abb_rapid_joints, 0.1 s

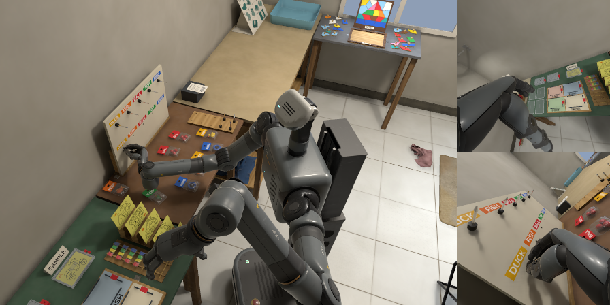R joints 31 14 -3 66 107 76 -6, 709 -433 932, 84 -54 0, -54 -84 0, 7, tips 17 36 123, 25 60 124, 6 59 124, -13 54 121. L joints 57 97 -3 105 98 -103 31, 467 387 1355, 0 0 -100, -100 0 0, 96, tips 17 13 122, 29 -106 123, 6 -107 125, -18 -107 121. Torso joints 652. Base. Camera 414 778 2098, -11 -69 -71, -99 15 1
T_ROB_R: MoveAbsJ [31.0,13.6,-3.0,66.4,107.3,75.8,-6.2], vmax, fine, tool0;
T_ROB_R: g_MoveTo 6.7;
T_ROB_R: Set_thumb [16.5,36.3,123.2];
T_ROB_R: Set_index [24.7,59.7,124.3];
T_ROB_R: Set_middle [5.6,59.4,124.1];
T_ROB_R: Set_ring [-13.2,54.4,121.0];
T_ROB_L: MoveAbsJ [56.8,97.2,-3.2,105.3,98.1,-103.2,30.5], vmax, fine, tool0;
T_ROB_L: g_MoveTo 96.0;
T_ROB_L: Set_thumb [16.8,12.6,122.0];
T_ROB_L: Set_index [29.1,-106.0,123.5];
T_ROB_L: Set_middle [5.6,-106.9,124.6];
T_ROB_L: Set_ring [-18.0,-107.0,121.0];
Set_torso [651.7];
Set_base [0.0,0.0,0.0];

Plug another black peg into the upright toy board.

T_ROB_R: MoveAbsJ [31.0,13.7,-2.9,66.8,107.5,75.4,-6.6], vmax, fine, tool0;
T_ROB_R: g_MoveTo 0.0;
T_ROB_R: Set_thumb [18.5,48.0,119.3];
T_ROB_R: Set_index [23.7,52.0,121.6];
T_ROB_R: Set_middle [5.6,55.8,122.6];
T_ROB_R: Set_ring [-13.7,54.5,121.0];
T_ROB_L: MoveAbsJ [56.9,97.2,-3.3,105.3,98.1,-103.2,30.5], vmax, fine, tool0;
Set_base [-0.1,0.0,0.0];
